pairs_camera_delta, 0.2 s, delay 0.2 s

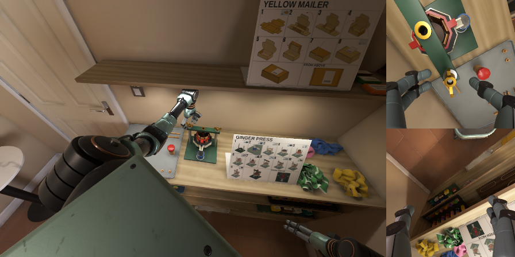R 446 434 509, 17 51 85, -75 -49 44, 126, tips 0 -75 146, 12 74 147, -12 74 147. L -23 -24 862, -3 69 72, -63 55 -55, 64, tips 0 41 140, 12 -40 141, -12 -41 141. Base. Head 41 48. Camera 1705, 0 -67 -74

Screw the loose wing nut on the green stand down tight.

R: position x=-1 y=+0 z=+0 rotation rx=+0.0 ry=+0.1 rz=-0.1 | L: position x=-1 y=-1 z=-4 rotation rx=+1.6 ry=+1.4 rz=-1.2 grip=+1 thumb thumb_x=+0 thumb_y=+0 thumb_z=+0 index index_x=+0 index_y=+0 index_z=+0 middle middle_x=+0 middle_y=+0 middle_z=+0 | base forward=+0 left=+0 turn_left=+0.0 | head pan=-0.1 tilt=+0.0
